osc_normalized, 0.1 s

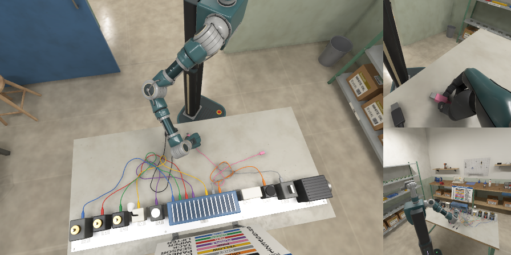R 125 -424 14, -34 21 -92, 54 84 -1, 4, tips 17 32 125, 16 57 125, 7 44 69, -10 40 60, -21 40 54. Base. Camera 330 -775 1142, -19 34 -92, 86 51 1

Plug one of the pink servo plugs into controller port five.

[0.000, 0.000, 0.000, 0.000, 0.000, 0.000, 1.00, 0.000, 0.000, 0.000, 0.000, 0.000, 0.000, 0.000, 0.001, -0.011, 0.000, 0.006, -0.011, -0.002, 0.002, -0.009, 0.000, 0.000, 0.000]
